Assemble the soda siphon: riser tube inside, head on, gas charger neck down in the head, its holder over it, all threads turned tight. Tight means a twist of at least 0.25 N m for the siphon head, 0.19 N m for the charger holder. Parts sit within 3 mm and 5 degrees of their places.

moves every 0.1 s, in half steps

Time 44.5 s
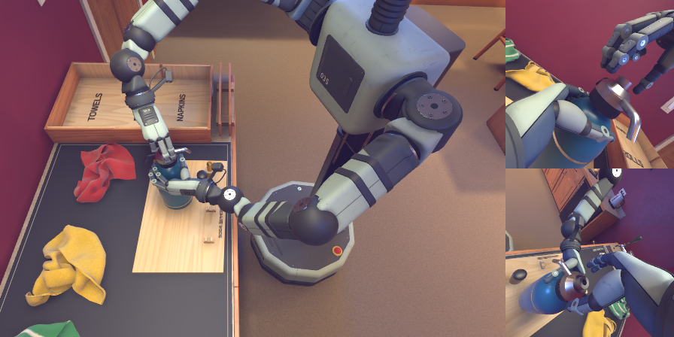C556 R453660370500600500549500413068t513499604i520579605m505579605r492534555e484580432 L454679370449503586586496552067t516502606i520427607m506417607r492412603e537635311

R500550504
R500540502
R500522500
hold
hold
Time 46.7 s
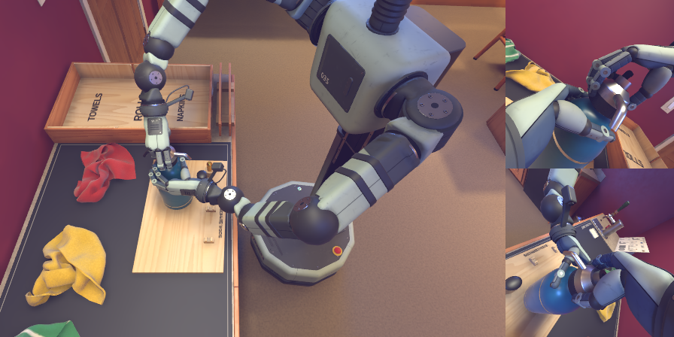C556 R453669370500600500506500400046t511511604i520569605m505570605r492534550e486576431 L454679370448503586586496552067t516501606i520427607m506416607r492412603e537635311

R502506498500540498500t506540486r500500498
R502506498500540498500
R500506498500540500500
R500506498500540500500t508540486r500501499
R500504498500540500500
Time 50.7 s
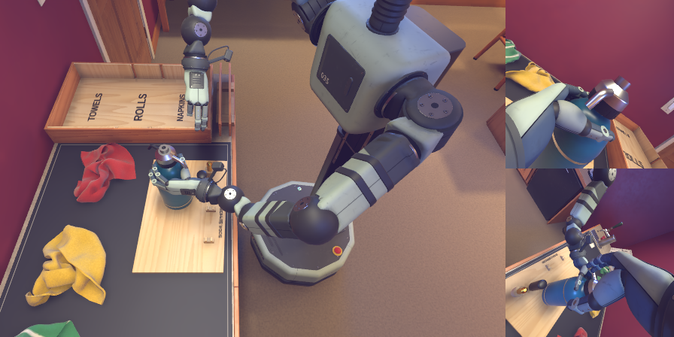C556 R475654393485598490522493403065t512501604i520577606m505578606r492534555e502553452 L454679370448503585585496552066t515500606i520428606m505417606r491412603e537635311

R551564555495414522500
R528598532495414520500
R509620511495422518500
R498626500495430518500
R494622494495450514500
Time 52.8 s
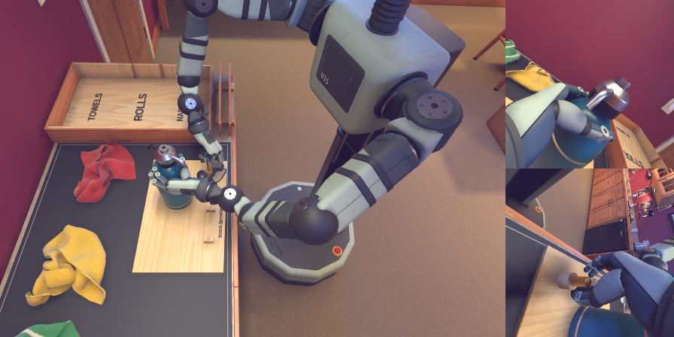C556 R477710393481594471583500444040t513514604i520566606m505566606r492534555e476600437 L454679370448503585585496552066t515501606i519428606m505417606r491412603e537635311

Rt500499500i500498500m500498500r500501500
Rt500503500i500495500m500495500r500500501
Rt500507499i500495499m500496499r500500501
Rt499500500i500498500m500498500
Rt500502500i500496500m500497500
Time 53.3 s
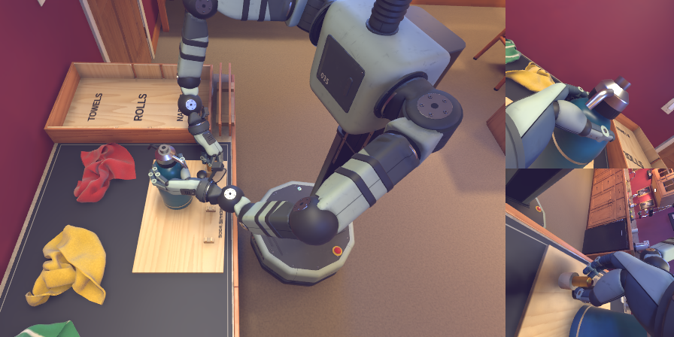C556 R477711393481594471583500444028t513519604i520560605m505561605r492534556e476601437 L454679370448503585585496552066t515501606i519428606m505417606r491412603e537635311

R500500500502502500500t500502500i500496500m500496500
Rt500503500i500495500m500495500
R500498498500500500500t500503500i500495500m500495500
Rt500503500i500495500m500495500
R500500500t500503500i500495500m500495500
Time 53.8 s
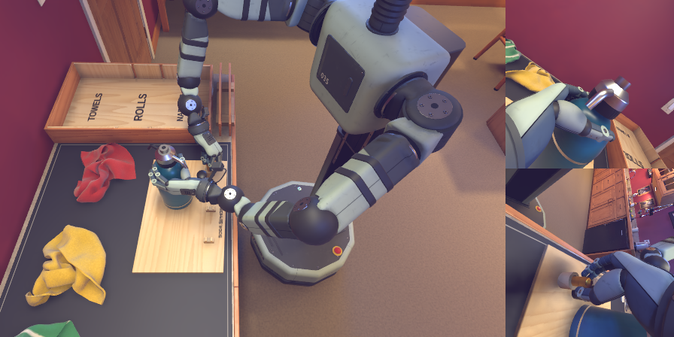C556 R477710393481594472583500444017t513523604i520553605m505553605r492534556e476601436 L454679370448503585585496552066t515501606i519428606m505417606r491412603e537635311

Rt500503500i500495500m500495500
Rt500503500i500494500m500495500
Rt500499501i500500499m500495500
Rt500503499i499497499m500499499r500500499
Rt501509497i499496498m500498498r500500498
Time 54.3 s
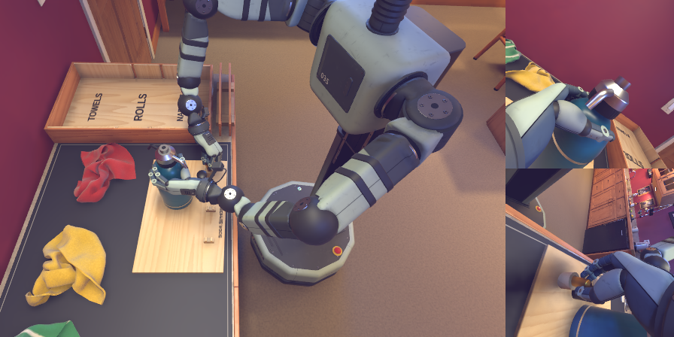C556 R477711393481594472583500444014t513523605i520550605m505549605r492534555e476601436 L454679370448503585585496552066t515501606i519428606m505417606r491412603e537635311

Rt501514495i499494498m500497497r500500497
R500496502t501510497m500496498
R500478502r500500498
R500458500500498500500i499493498m499495498r500500498
R500438500t501509498r500500498e509448513
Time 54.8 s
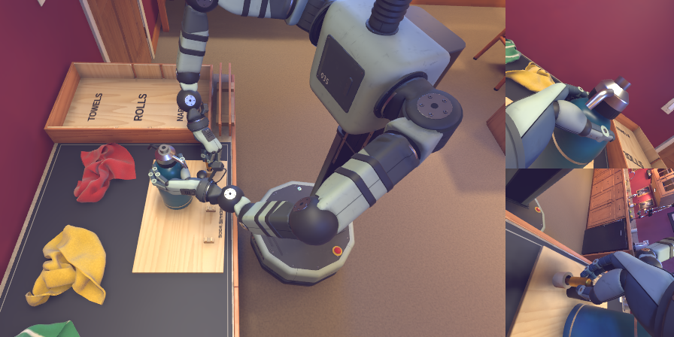C556 R477706393481594472583500444012t513525604i520550605m506550605r492534552e477597437 L454679370448503585585496552066t515501606i519428606m505417606r491412603e537635311

R502422500t501510498r500500498
R502402502r500500498
R500386502t501511497r500500498
R500374502r500501498
R500372502500506498500t501513496i498493498m500495498r500501498
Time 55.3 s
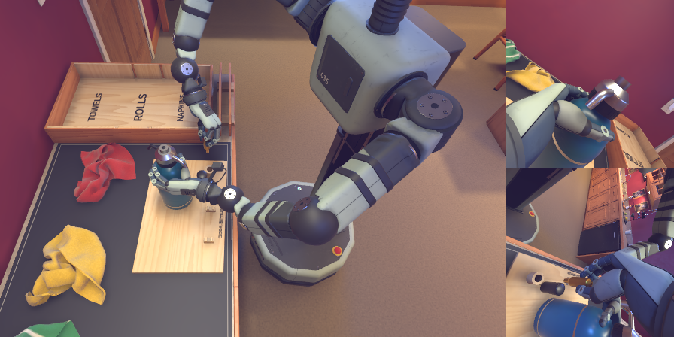C556 R477677393481594472583500444011t513525604i520549605m505549605r492534549e485574442 L454679370448503585585496552066t515500606i519428606m505417606r491412603e537635311

R502370500502526496500i498492497m500494498
R500370496504550494500r500501499
R491374489504564494500r500501499
R478386475504570492500
R451422449504574492500
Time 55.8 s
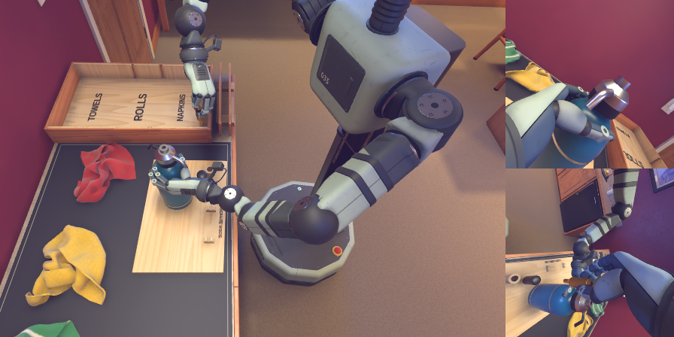C556 R473645390475596486545499411011t512526604i520549605m505549605r492536547e505552453 L454679370448503585585496552065t515500606i519428606m505417606r491412603e537635311

R425466422504572492500
R415498413502564494500
R421508419502556494500
R440510442500542496500
R460506462500528498500
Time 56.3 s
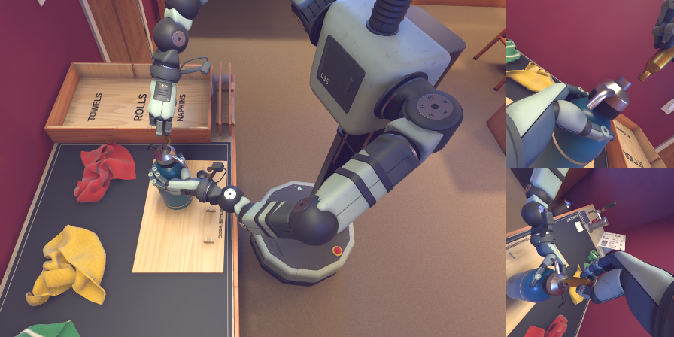C556 R454644371476597500497499400011t512526604i520549605m505549605r492536547e503554438 L454679370448503585585496552065t515500606i519428606m505417606r491412603e537635311

R479504483500514500500
R494502494
hold
hold
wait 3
R500502502502500506500
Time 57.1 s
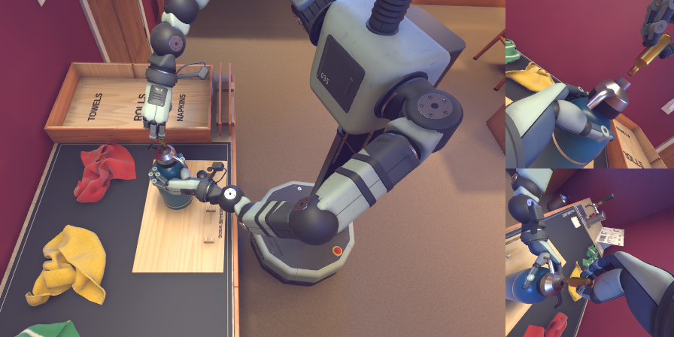C556 R453644370476597501494500400011t512526604i520549605m505549605r492536547e503555435 L454679370448503585585496552065t515500606i519428606m505417606r491412603e537635311

R502508502507500514500
R504512500509500515500
R504512500507500510500
R502512500
R500512502
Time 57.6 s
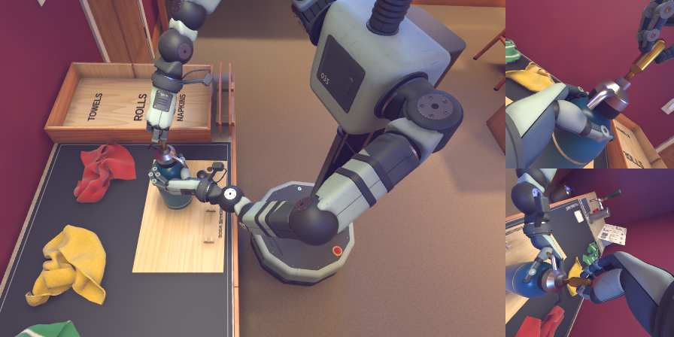C556 R453646370467594506493504400011t512526604i520549605m505549605r492536547e506555431 L454679370448503585585496552065t515500606i519428606m505417606r491412603e537635311

R500512502
R500512502
R500512502
R500512502
R500510502
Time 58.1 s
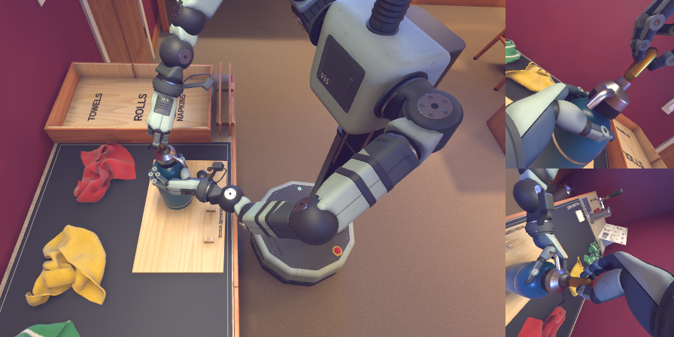C556 R453649370467594506493504400011t512526604i520549605m505549605r492536547e504556430 L454679370448503585585496552065t515500606i519428606m505417606r491412603e537635311

R500498502t503513496 L500500502500500500500
R500498502
hold
Lr501507501
Lm500510500
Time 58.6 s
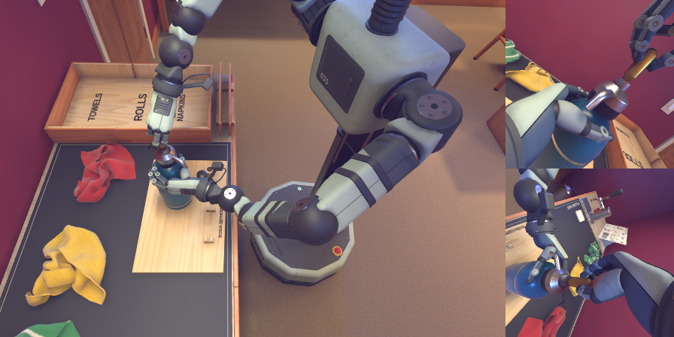C556 R453649370468594506493504400011t513525604i520549605m505549605r492536547e505556430 L453679370448503585585496552065t514500606i519428606m505417606r491412603e537634311

hold
Rt501508498i499496499m500497499
R502500502500498500500t500501500i500499500m500499500 L502508502
Rt500499500i500501500m500501500 L502510502500502498500
L502514502
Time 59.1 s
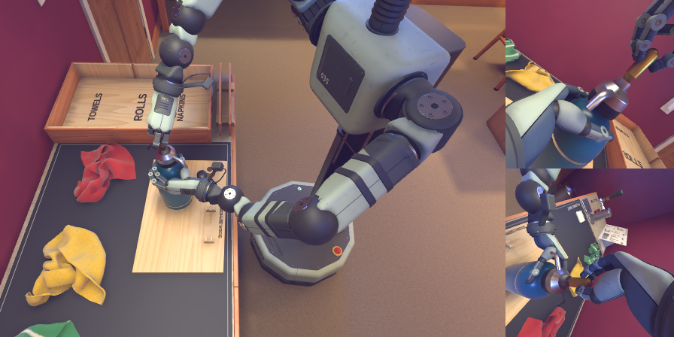C556 R453649370467594506494504400014t512524604i520550606m505550605r492536547e504556430 L453679370448503586585495552065t514500606i519428606m505417606r491412602e537635311

Rt500499500i500501500m500501500
Ri500501500m500501500 L504514502t494484501
R500494500t500496500i500504500m500504500
R506476500t500493500i500509500m500510500r500499503
R520460507498494502500t500490500i500512500m500512500r500498505
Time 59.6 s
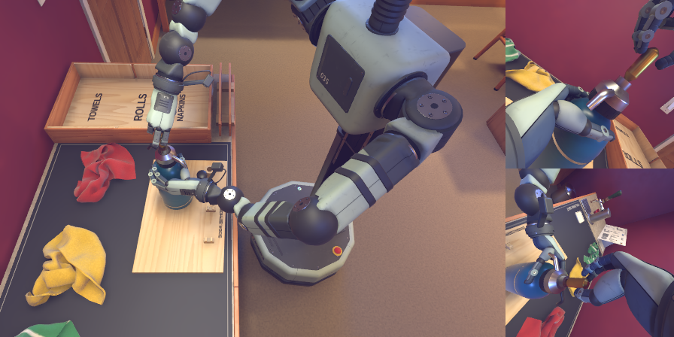C556 R454646370467594506495504400026t512519604i520557606m505557605r492535549e505555431 L453679370448503586586496552065t515500606i519428606m505417606r492412602e537635311

R548458527498482504500t500489500i500513500m500513500r500498506
R573470550496470506500i500510500m500509500r500499505
R588494569495458508500
R589524573493448508500t500499500r500500502
R570564558493440510500m500501500 L502514502
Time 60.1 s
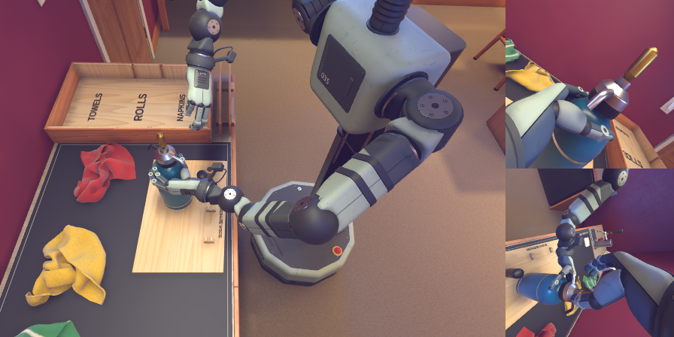C556 R474645383462592488529500404046t512509604i520569606m505568605r492534555e512547445 L454679370448503586585496552065t515500606i519428606m505416606r492412602e537635311

R544598537493440510500
R517620519493444510500
R500626506493450510500
R492628498495454508500
R492624496496464506500
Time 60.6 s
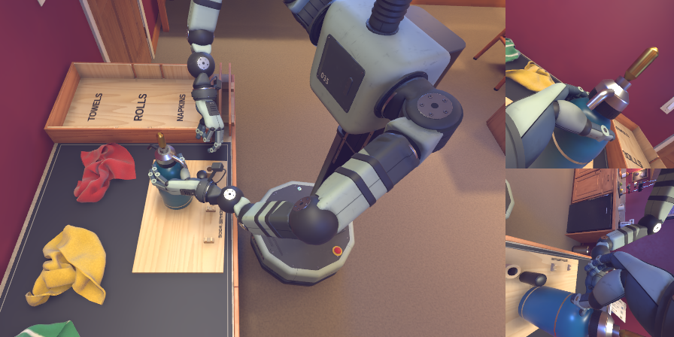C556 R477676386465587466569500428046t512510604i520569606m505568605r492534555e488569445 L454679370448503586586496552065t516500606i519428606m506416606r492412602e537635311

R490616495496480504500
R490594493
R492570495
R496544496
R498520498
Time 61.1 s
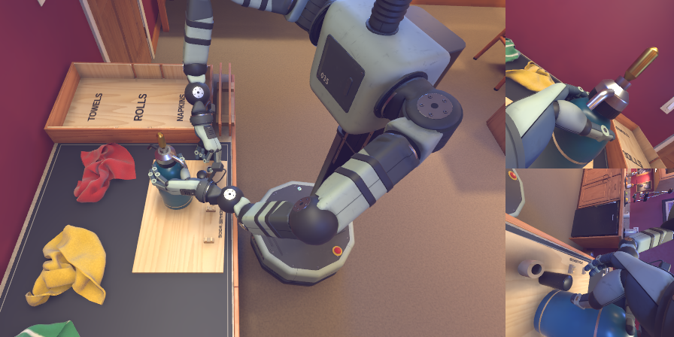C556 R475696384466586463573500432046t512510604i520569606m505568605r492534555e478590439 L454679370448503586586496552065t516500606i519428606m506416606r492412602e537635311

hold
hold
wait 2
R496516494500502500500t500502500i500499500m500499500 Lr498508502
R491534491t501506500i499497500m500497500
R491544491t500501500i500499500m500499500
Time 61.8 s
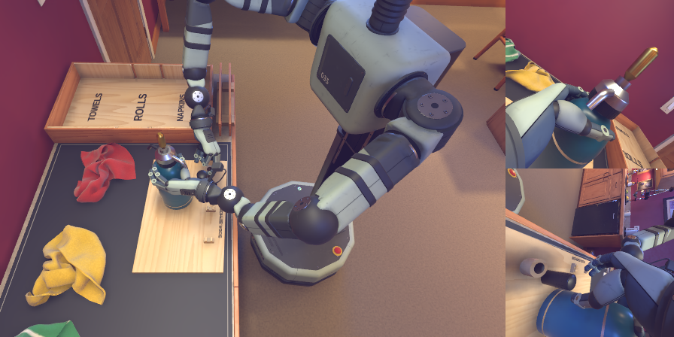C556 R474698383465586463573500431045t512511604i520568606m505568605r492534555e477594438 L454679370448503586586496552065t516500606i519428606m506416606r491412602e537635311

R491544491500502500500
R494540494
R496534496t500499500
R498520498
R500506500
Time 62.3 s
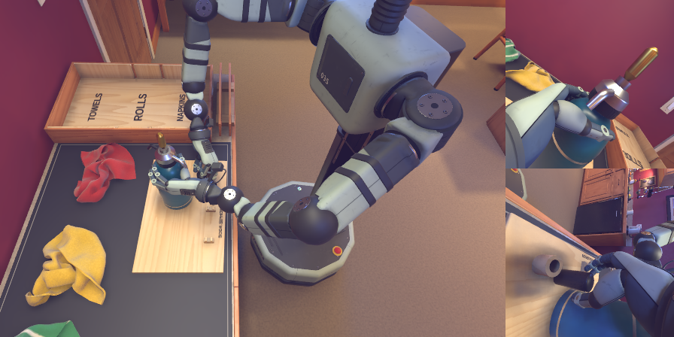C556 R472709382465586464572500431043t512511604i520567606m505567605r492534555e476603436 L453679370448503586586496552065t516500606i519428606m506416606r491412602e537635311

hold
hold
Rt500502500i500498500m500498500
R500500500502502500500t500505500i500495500m500495500
Ri500495500m500495500
R502500500500500500500t500505500i500494500m500495500
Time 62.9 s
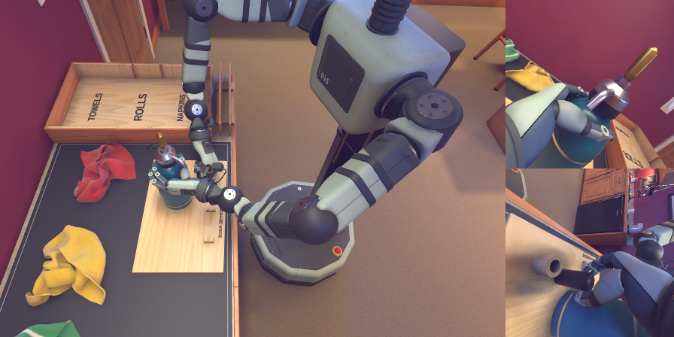C556 R472709382465587465571501430035t512515605i520563606m505563605r492534555e476602436 L454679370448503586586496552065t516500606i519428606m506416606r491412602e537635311

Rt500504500i500494500m500495500
R500500502t500504500i500494500m500495500
Rt500504500i500493500m500495500
Rt500499500i500499500m500494500
R500500500500498500500t500504499i499497499m500498499
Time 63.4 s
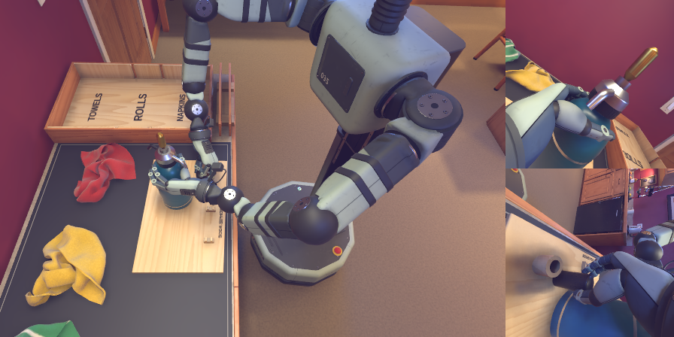C556 R472709382465587464572500430028t512516605i520557606m505556606r492534555e476603436 L453679370448503586586496552065t516500606i519428606m506416606r491412602e537635311

Rt501513497i499494498m500496498r500500499
Rt502521494i499490497m500494496r500500497
Rt502522494i499489497m500492497
R500496500m500491497 Lr500507502
R500480502r500500498
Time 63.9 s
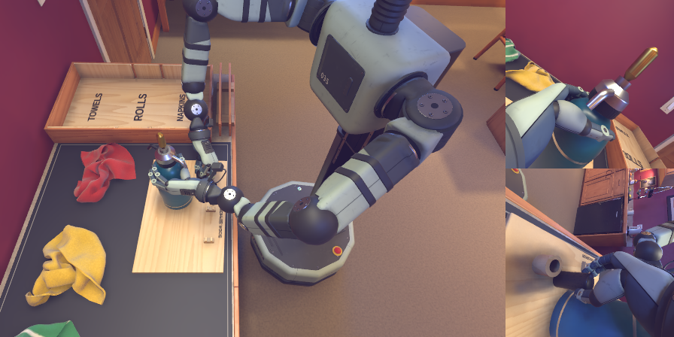C556 R472708382465587464572500431025t512519604i521557606m506556605r492534552e476602436 L453679370448503586586496552065t516500606i519428606m506416606r492412603e537635311

R500462502r500500498
R500442500i498489497r500500498e507448514
R502428500
R504410502r500501498
R506396506
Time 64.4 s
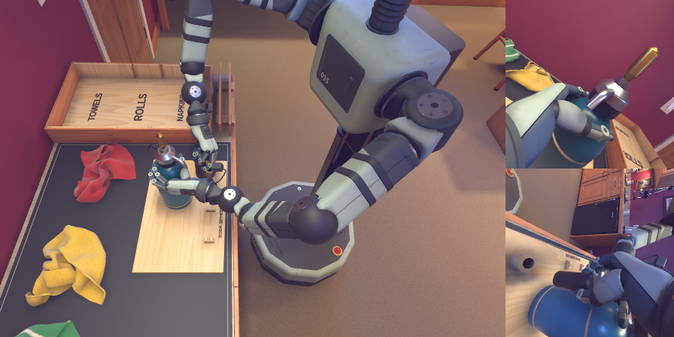C556 R472690382465586464572500431025t512519604i521557606m506556605r492534549e479588439 L453679370448503586586496552065t516500606i519428606m506416606r492412603e537635312

R506384504
R506382504r500501498
R506380506
R506376506502502500500
R506376502502514498500
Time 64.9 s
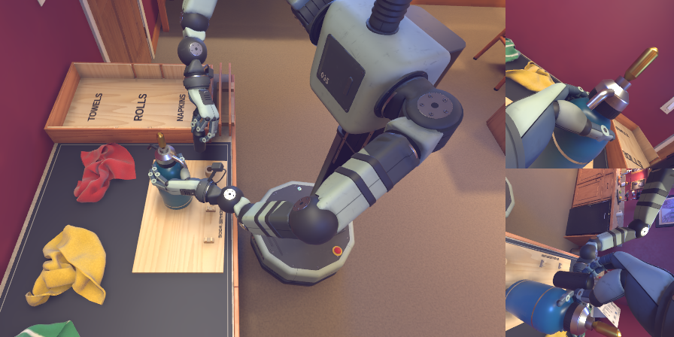C556 R474658383464587465571501429025t512519604i521557606m506556605r492535547e493562447 L453679370448503586586496552065t516500606i519428606m506416606r492412603e537635312

R504378500502530496500
R502378498502546494500
R494382492502556492500
R466402476504566492500
R435430458504570492500
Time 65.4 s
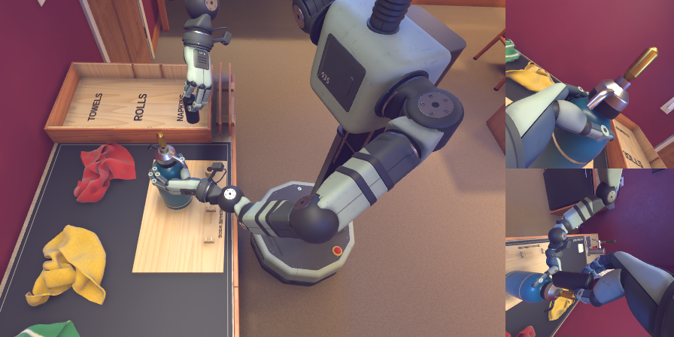C556 R472631382458589483536499407025t512519604i521557606m506556605r492535547e517544452 L454679370448503586585496552065t516500606i519428606m506416606r492412603e537635312

R419468447504562492500t503520495r500501500
R419498447502550492500
R435510458500536496500
R456508475500524498500
R479502489500514500500
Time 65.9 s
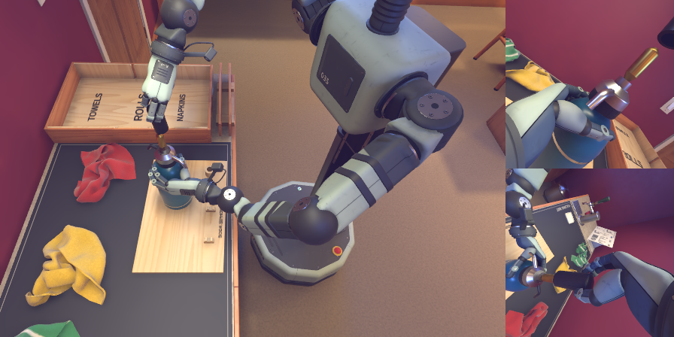C556 R453628370460592503494500400025t513519604i521557606m506556605r492536547e515547437 L453679370448503586586496552065t516500606i519428606m506416606r492412603e537635312

R494500498
hold
hold
hold
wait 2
R496514500
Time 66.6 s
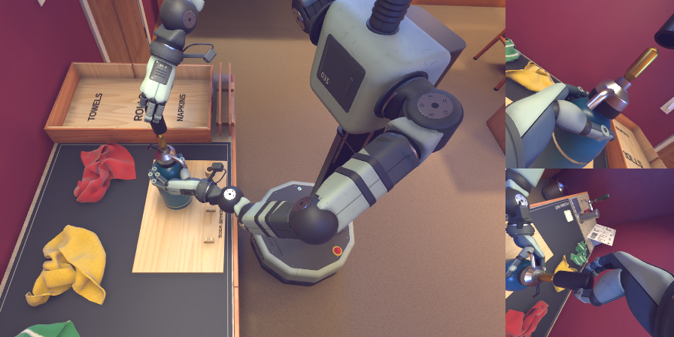C556 R453628370459591503493500400025t513519604i521557606m506556605r492536547e515547436 L453679370448503586586496552065t516500606i519428606m506416606r492412603e537635312

R492526498
R492534498
R498538498
R502540500
R502542502
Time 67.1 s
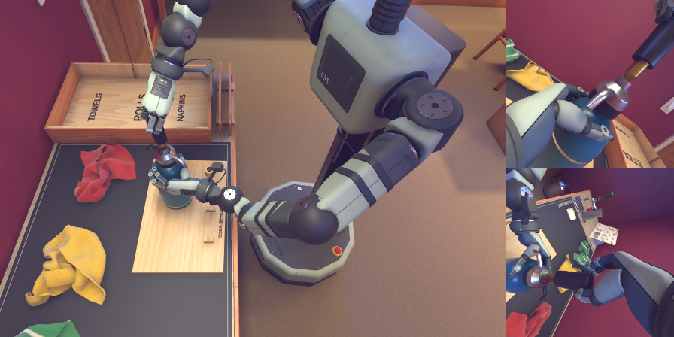C556 R452638370459591503493500400025t513519604i521557606m506556605r492536547e511550433 L453679370448503586586496552065t516500606i519428606m506416606r492412603e537635312

R500540502
R500534502
R500520502
hold
hold
hold
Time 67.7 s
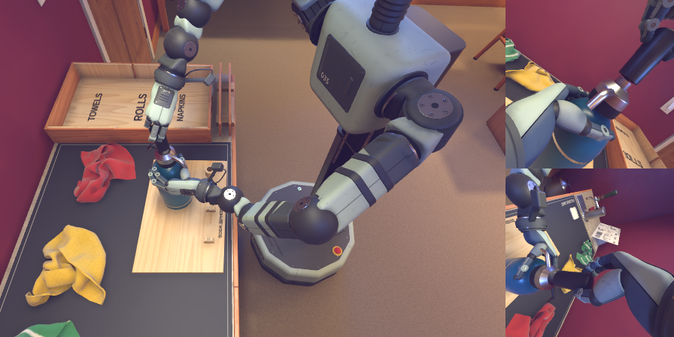C556 R452644370459591503493500400025t513519604i521557606m506556605r492536547e508553431 L453679370448503586586496552065t516500606i519428606m506416606r492412603e537635312

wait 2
R500500500
R500504500
R500508500
R500510502
R500512502
R500512502
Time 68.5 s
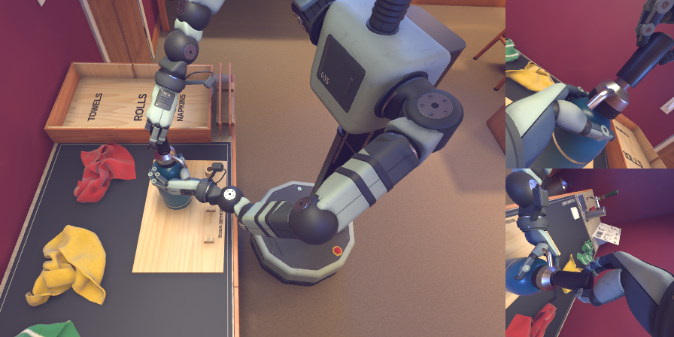C556 R452646370459591503493500400024t513519605i521557606m506556605r492536547e507553430 L453679370448503586585496552065t516500606i519427606m506416606r492412603e537635312

R498498502 L500500502500500500500
hold
hold
Lt493485501m500511500
hold
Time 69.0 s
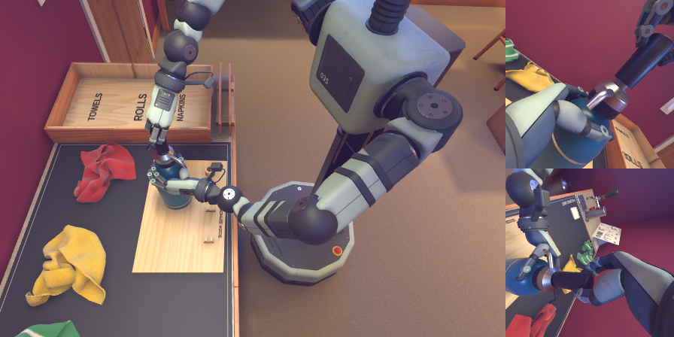C556 R452645370459591503493500400025t513519605i521557606m506556605r492536547e508553430 L453679370448503586585496552065t514500606i519428606m504416606r491412603e537634311

hold
R498502500500538500500 L504508502
R498502498500572498500 L506510502498500498500
R502502496500556500500 L508514500
R500502498500524502500 L508516500
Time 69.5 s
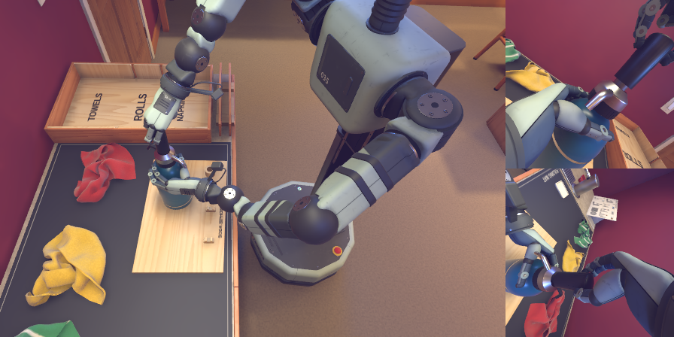C556 R452645370463592515464500407025t513519605i521557606m506556605r492536547e514552422 L453679370448503586585496552066t514500606i519428606m505416606r491412603e537634311

hold
hold
Rt502521494m499493498
R498502500
R500500500
